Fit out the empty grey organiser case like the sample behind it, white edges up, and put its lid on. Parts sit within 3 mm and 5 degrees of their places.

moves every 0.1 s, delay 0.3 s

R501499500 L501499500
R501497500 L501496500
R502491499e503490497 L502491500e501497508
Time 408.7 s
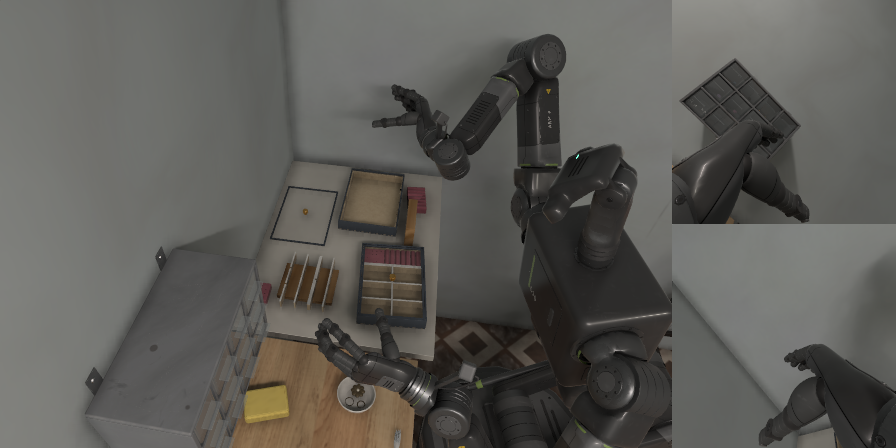C546 R530671506413512548544476587096t515488623i521606624m504606625r487607622l472604602e611643509 L507693372457485589581536546096t515512623i521394624m504394625r487393622l472396602e587769307

R503484499500500501500e503481495 L502484499500500501500e504491512
R503478500e503474494 L503478499e505484512
R502475500e504473495 L502474500e502480511
R501472499e505473495 L501472500e500478511
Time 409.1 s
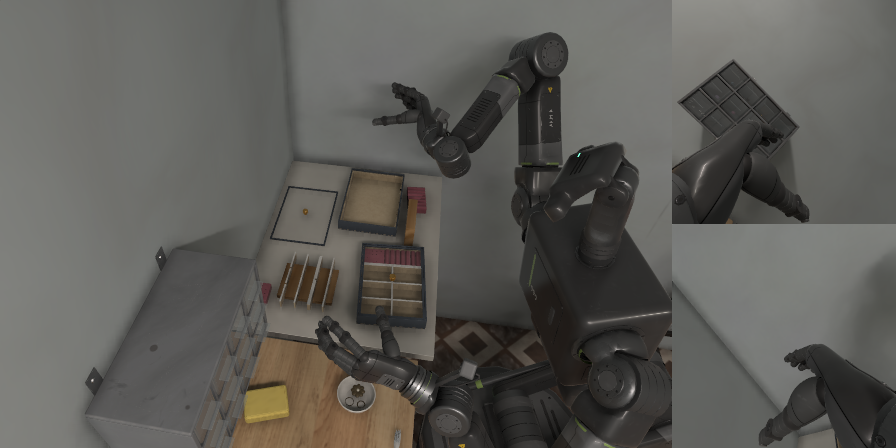C546 R530667506413511547544476587096t515488623i521606624m504606625r487607622l472604602e612639508 L508689372457484589581537546096t515512623i521394624m504394625r487393622l472396602e587767309

R500475499e503474495 L500476499e502479509
R500478500e501475496 L499479499e504480506
R500480500e500476497 L499480499e504479505
R500479499e500476496 L500479500e504479505
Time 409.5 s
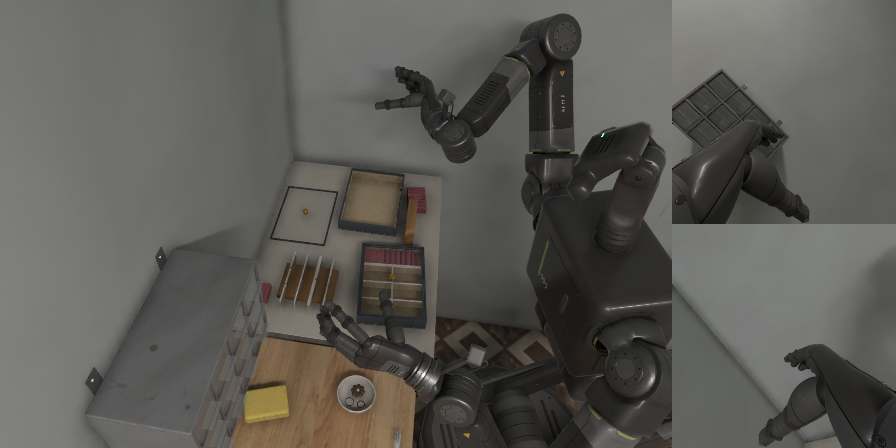C546 R531656506413511548544476587096t515488623i521606624m504606625r487607622l472604602e614627506 L508678372457484589581537545096t515512623i521394624m504394625r487393622l472396602e588758314

R500480499e499476496 L500481500e505480505
R500478499e500476497 L500479499e504479505
R499478500e500476497 L500479499e503479505
R499480499e499477497 L499481499e503480504
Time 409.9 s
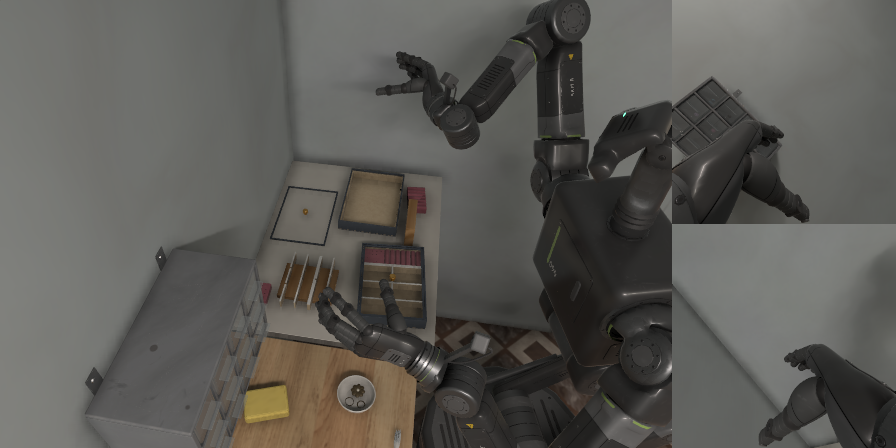C546 R531648506413511548544476587096t515488623i521606624m504606625r487607622l472604602e614617504 L508670372457484589581537546096t515512623i521394624m504394625r487393622l472396602e590749316

R499481499e499478498 L499481499e503480505
R499479499e499478499 L499479499e502480505
R499479499e499479500 L499480500e502480506
R499481499500500499500e498479500 L499482500500500499500e503481506
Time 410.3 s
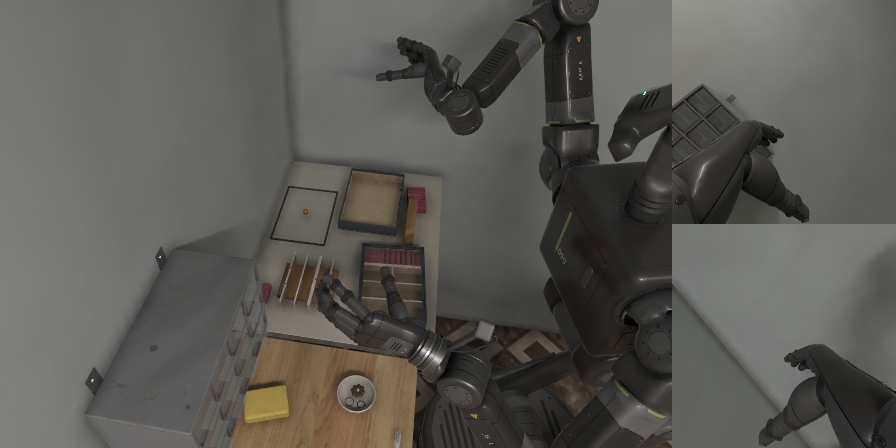C546 R530639506413511548544476587096t515488623i521606624m504606625r487607622l472604602e614607503 L508661372457484589581537546096t515512623i521394624m504394625r487393622l472396602e591740318

R499486500e495480500 L500486500e506483505
R500492500e495486500 L500492499e506489505
R500497499e497495500 Le503497505
hold
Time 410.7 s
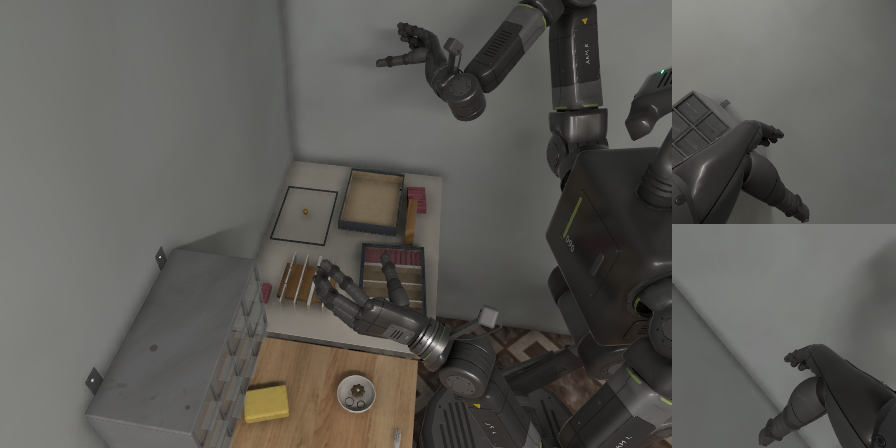C546 R530631506413512548544476587096t515488623i521606624m504606625r487607622l472604602e613598503 L508654372457485589581536546096t515512623i521394624m504394625r487393622l472396602e592732320

hold
hold
hold
B500500503
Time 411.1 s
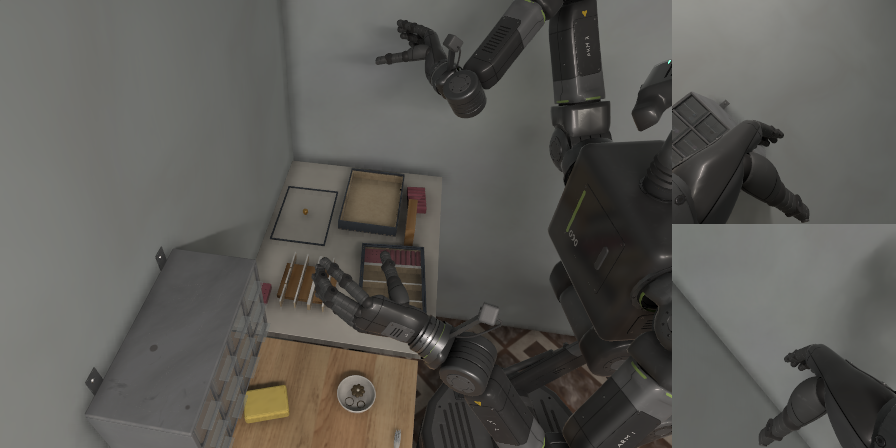C546 R529631506413512548544476587096t515488623i521606624m504606625r487607622l472604602e612597503 L507653372457485589581536546096t515512623i521394624m504394625r487393622l472396602e593731321

B500500511
B500500524
B500500538
R500499499 L500499499 B500500550
B500500559
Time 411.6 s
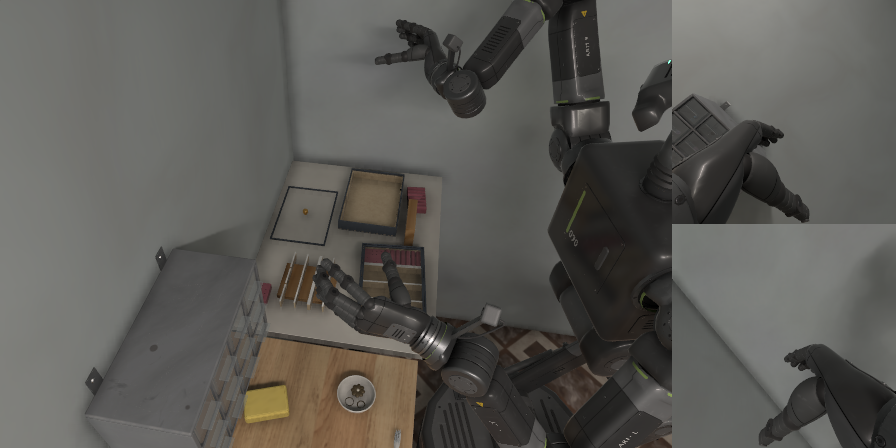C546 R527631504412512546542476588096t515488623i521606624m504606625r487607622l472604602e609597502 L508653369455485588580536547096t515512623i521394624m504394625r487393622l472396602e596731320

B500500565
B500500571
B500500573
B500500573
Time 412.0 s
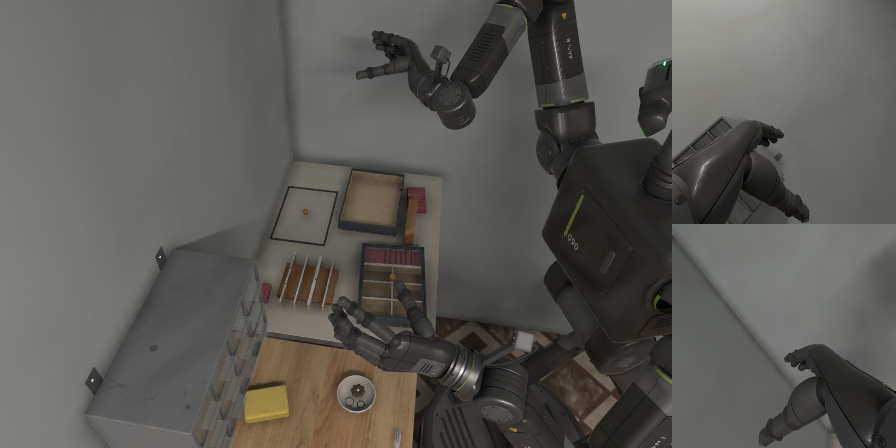C546 R513631486406512531527476593096t515488623i521606624m504606625r487607622l472604602e592597496 L515653349441485580572536560096t515512623i521394624m504394625r487393622l472396602e611731315

B500500569
B500500564
B500500556
B500500546
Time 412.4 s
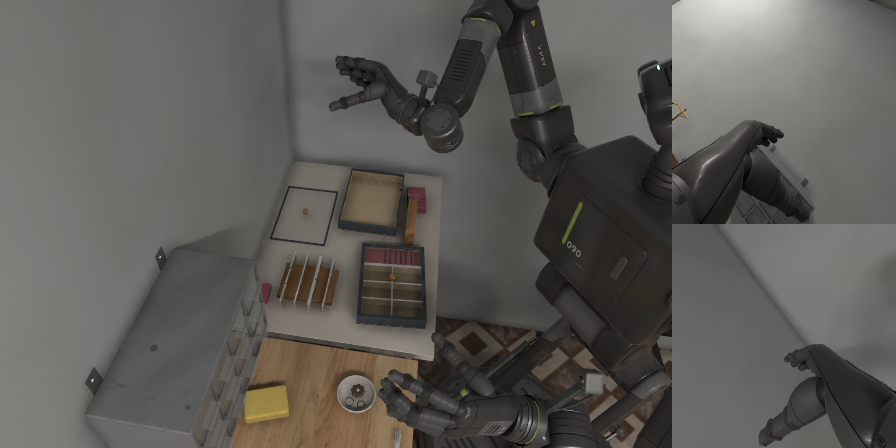C546 R498631457401512509506476597096t515488623i521606624m504606625r487607622l472604602e573597485 L530653325425485565557536574096t515512623i521394624m504394625r487393622l472396602e631731312

B500500534
B500500520
hold
hold
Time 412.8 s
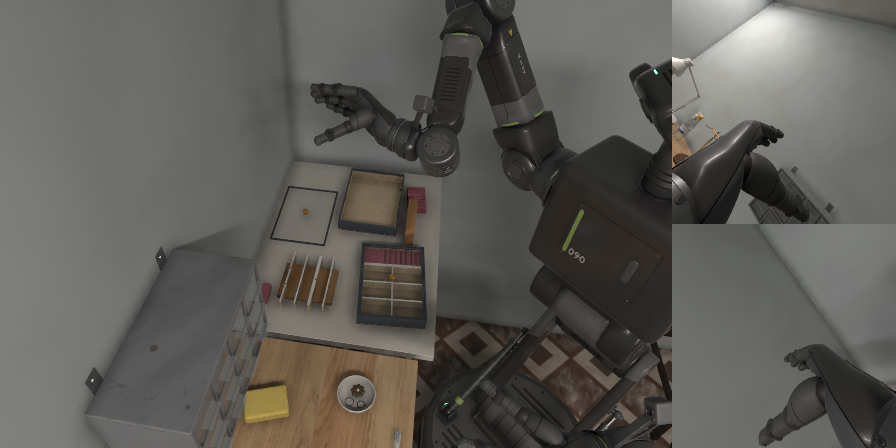C546 R491631434401512493491476597096t515488623i521606624m504606625r487607622l472604602e562597475 L545653309416485552544536582096t515512623i521394624m504394625r487393622l472396602e645731313

B500500500
hold
Ri501500500r500489501l500498501
Ri502500500m501500500r500458494l502476507
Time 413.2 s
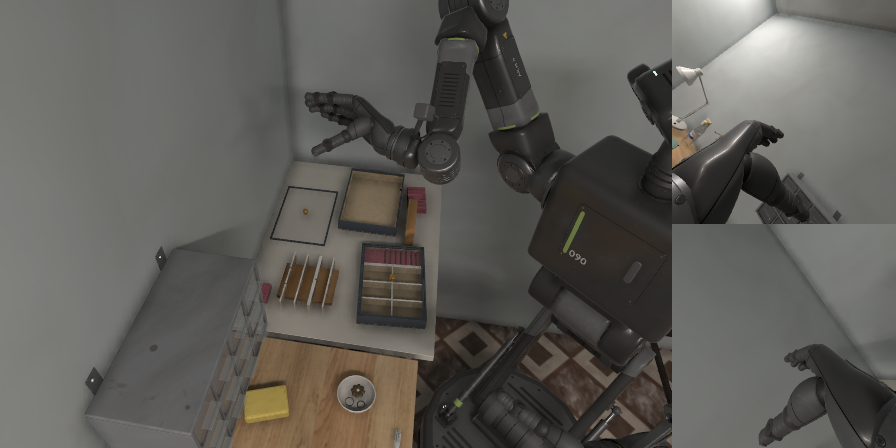C546 R490631431401512491488476596096t515488623i521606624m504606625r487607622l472604602e561597474 L547653307415485550542536583096t515512623i521394624m504394625r487393622l472396602e646731313

Ri502500500m502500500r502437467l506446496
Rm502500500r503451448l507440468
Rl505463455
Rl501490466
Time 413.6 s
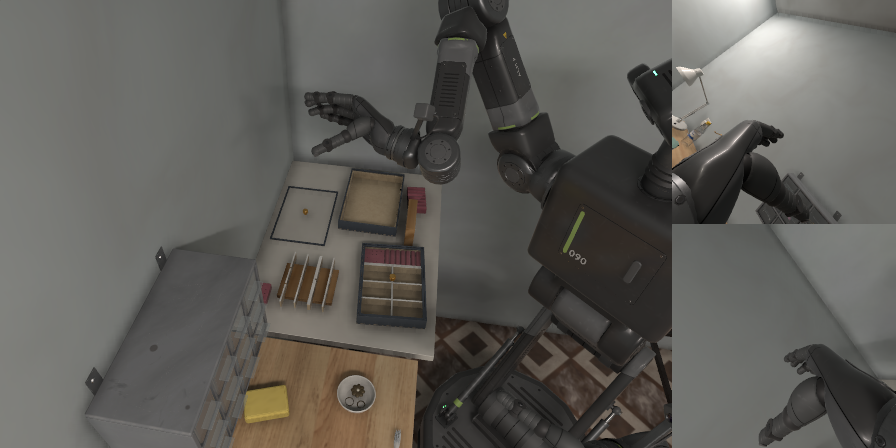C546 R490631431401512491488476596096t515488623i523605624m505606625r487575619l473588608e561597474 L547653307415485550542536583096t515512623i521394624m504394625r487393622l472396602e646731313

hold
Rr500500498l500502495
R499502502500501499500r500501496l501501497
R493510509502505496500r500501496
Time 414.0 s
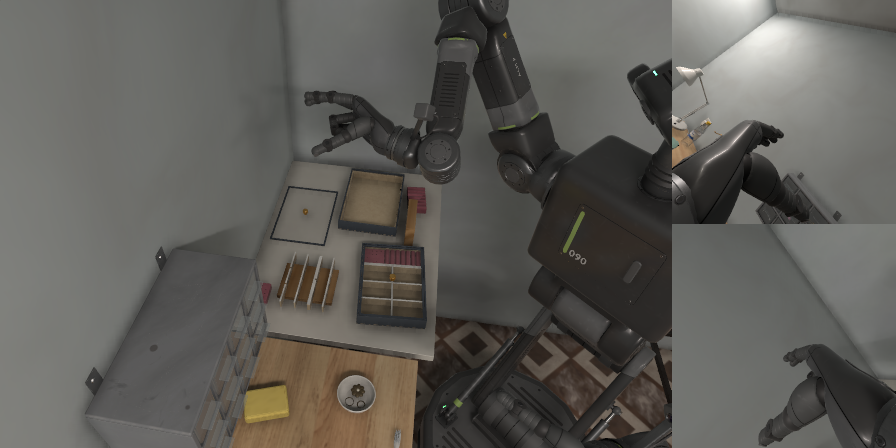C546 R490631431401512491488476596096t515488623i523606624m506606625r490539571l479538564e561597474 L547653307415485550542536583096t515512623i521394624m504394625r487393622l472396602e646731313

R484525523504512492500r500500498l500500499e488504493
R477541540506520487500r500500499e481507489
R476553556508526483500e476510486
R481558569511531481500e472513485
